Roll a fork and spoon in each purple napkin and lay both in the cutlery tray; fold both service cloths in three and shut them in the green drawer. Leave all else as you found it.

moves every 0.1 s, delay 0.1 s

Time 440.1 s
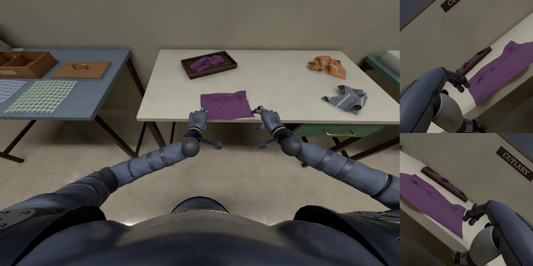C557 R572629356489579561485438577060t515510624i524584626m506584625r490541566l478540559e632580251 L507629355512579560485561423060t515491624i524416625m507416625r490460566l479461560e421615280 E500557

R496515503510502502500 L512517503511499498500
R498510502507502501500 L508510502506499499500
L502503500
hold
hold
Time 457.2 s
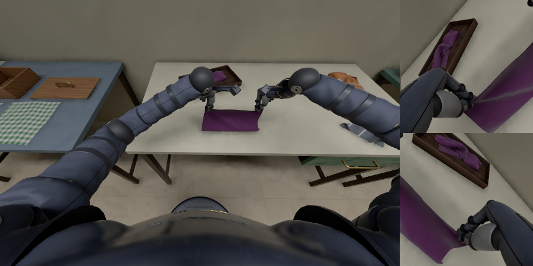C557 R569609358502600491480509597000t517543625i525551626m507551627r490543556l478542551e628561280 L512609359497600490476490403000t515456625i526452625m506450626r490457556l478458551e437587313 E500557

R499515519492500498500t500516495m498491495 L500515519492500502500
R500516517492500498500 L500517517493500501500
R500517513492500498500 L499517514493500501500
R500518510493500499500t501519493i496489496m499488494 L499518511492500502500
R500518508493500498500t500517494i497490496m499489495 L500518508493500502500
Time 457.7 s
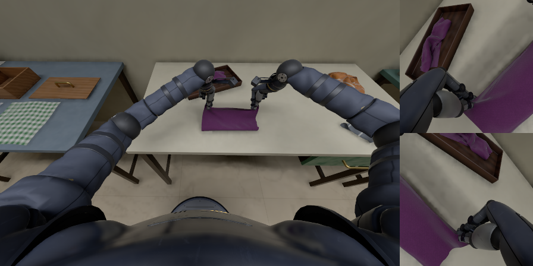C557 R569617367505597475480526595000t516543625i524551626m506551627r490543556l478542551e619564292 L512617368494597476476475406000t515456625i526452625m506450626r490457556l478458551e443584315 E500557

R500518506494500498500 L500518506493500502500
R500517504494500498500t500515495m500490495 L499518504494500502500
R500517503494500498500 L500517503494500501500
R500517503494500499500i496490496 L500518502494500502500
R500517502494500499500 L500517502494500502500e511494502
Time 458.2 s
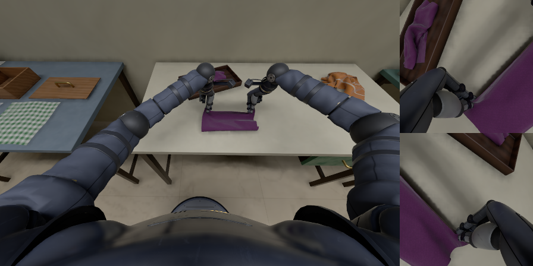C557 R569627370508592462481538590000t518544625i526551626m507550627r490543556l478542551e612567298 L512627370491592463478461410000t515456625i526452625m506450626r490457556l478458551e450583315 E500557

R500511501 L500510502e505494502
R500503500499500499500 L500502501
hold
hold
hold
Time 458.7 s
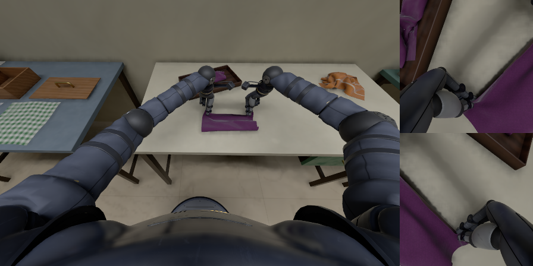C557 R569632370509590457482544588000t518544625i526552626m508550627r490543556l478542551e609569301 L512632371489590458478456413000t515456625i526452625m506450626r490457556l478458551e453582316 E500557

R500500501t498514495r499500500 Lt503472486i493513494
Rt498508497i497494498m498496496r499499502l500499501 L500500501t502481491i495507497m499508494r500501502l500501501e498495502
R500499501t497496499i499503500m499505498r500499504l500499503 Lt501499497i497496500m500496498r500503506l500501503e498494503
R500499502t497488499i498507499m499511498r501497507l501497506 L499499502t500511500i498488501m500489500r500502508l501503506
R500499503t498487499i499508499m499512499r500498507l501498507 L499499503t500515501i500486501m501488501r500501507l501502507e500493504
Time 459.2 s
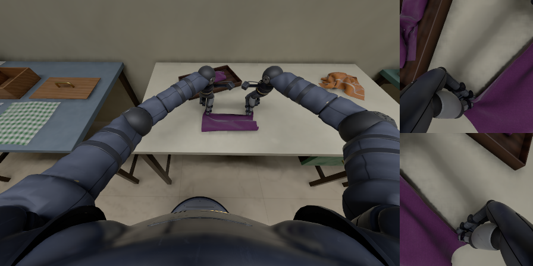C557 R569632371509590457482544588000t517544625i525553627m507551626r490542558l478541552e609569301 L512632371489590458478456413000t515455624i525449626m506449625r490458558l478459552e452580316 E500557

R499499503t499496499i499503499m499502500r500499505 L500499504t500509501i499494499m501495501e500492503
R499500505502500501500t500494500i500507500m500505500 L500500506501500499500t500508500i499493499m500494500r500500502l500500502e501495502
R500500508503500501500t500495500i500506500m500505500r500500502 L500500507503500499500i499496499l500500501
R501500509504500501500r500500501 L500499508504500499500i500497500
R500499508504500501500t500497500i500503500m500503500 L500499508504501499500t500504500i500497500m500496500
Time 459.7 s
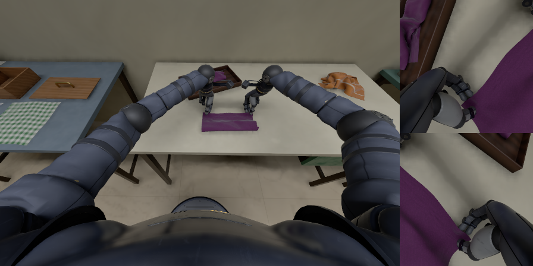C557 R569632373508591459481542589017t515531624i524563625m506563625r490540565l479539559e608569302 L512632374490591460478458412020t515470624i523435625m506436625r490459565l479461559e452578317 E500557

R500496505504500501500t500490500i500510500m500509500 L499496506504501499500t500504500i500496500m500496500
R500491502505500501500 L499492502505501499500
R500485499505500501500 L498486499505502499500
R500480498505500501500 L496482497504503499500
R500478497505500501500 L495478497505503498500
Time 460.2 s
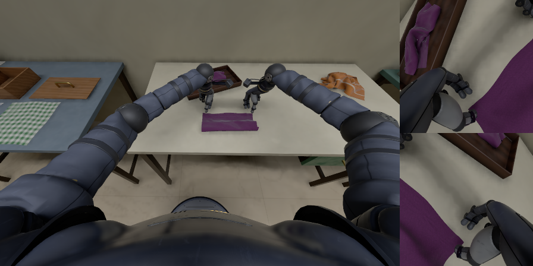C557 R569628376507594467480534592038t515520624i524574625m506574625r490540566l479539559e610568300 L512629377491594468475466409029t515475624i523431625m506431625r490459566l479461560e449578317 E500557

R500479496505500501500t500496500i500503500m500504500e511490494 L494478497505503498500
R500483496504501501500t500488500i500511500m500512500 L492481496504503499500
R500488495504502501500t500485500i500515500m500515500 L491484495505503498500
R500492495505502501500 L488487496505503498500
R500495494504502501500t500494500 L484489495505504498500
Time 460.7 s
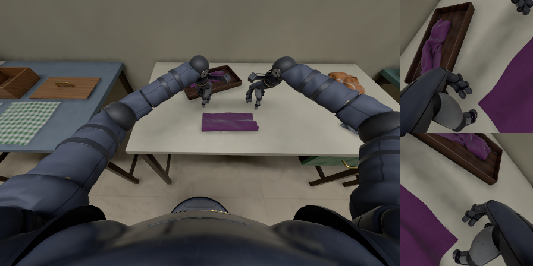C557 R569618374505597476481525595060t515509624i524585626m506585625r490540566l479539559e616564296 L508617375492597478469476408029t515475624i523431625m506431625r490459566l479461560e439577318 E500557

R499496493504503500500m500502500 L481490494505504497500
R499496492504503500500 L477491494505503497500
R499497491504503501500 L472491494505503498500e466500490
R500498490505503501500 L469492493505504498500e463499488
R499498488505503501500 L466492492505504497500
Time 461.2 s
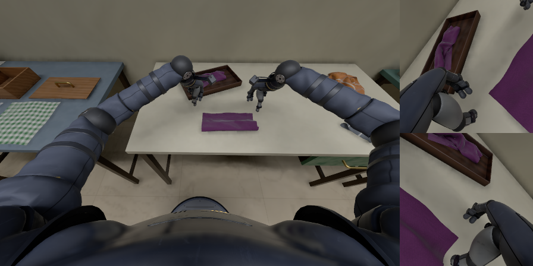C557 R569616371503599484486516598072t515503624i524590625m506590625r490540566l479539559e620564291 L496612373496599488462487408029t515475624i523431625m506431625r490459566l479461560e422578314 E500557

R499497487504503500500 L463493493505504497500
R499497487504503500500 L459494492505504498500
R498499487504503501500 L456495491505503498500
R498499486504503501500 L453495491505503497500
R499498485504503501500 L452496491505504497500
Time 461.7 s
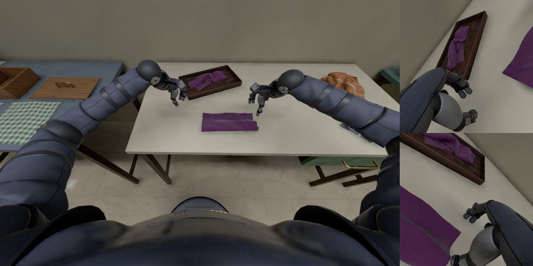C557 R568615364501600493492507599072t515503624i524590625m506590625r490540566l479539559e625564284 L475608369500600499455499411029t515475624i523431625m506431625r490459566l479461560e400579302 E500557

R499499484504503500500 L451498491505504498500
R498500485504503500500 L454499491505503498500
R499500491 L471499495
hold
hold
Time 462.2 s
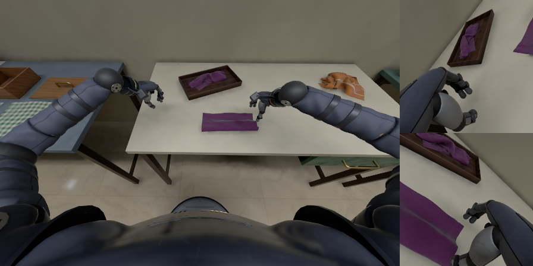C557 R567614357500600500497500600072t515503624i524590625m506590625r490540566l479539559e629564279 L452607365505600508450509414029t515475624i523431625m506431625r490459566l479461560e382576286 E500557

hold
hold
hold
L499500499
R499500500 L500500499
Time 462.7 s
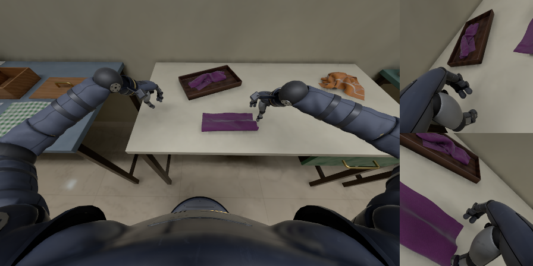C557 R567614357500600500497500600072t515503624i524590625m506590625r490540566l479539559e629564279 L452607365504600507450509414029t515475624i523431625m506431625r490459566l479461560e381576285 E500557

hold
hold
hold
R480501495501500500500
R460504492501501500500e484509522
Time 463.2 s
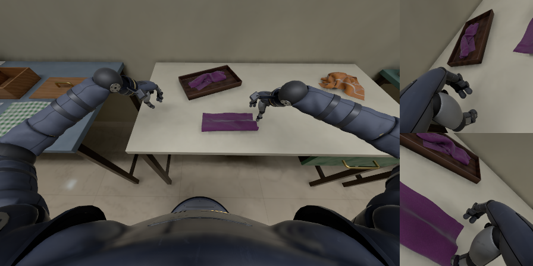C557 R566614357500600500497500600072t515503624i524590625m506590625r490540566l479539559e628564279 L452607365504600507450509414029t515475624i523431625m506431625r490459566l479461560e381576285 E500557

R454506491
R457507492501501500500
R464509492
R472509493500501500500
R480511495500501500500
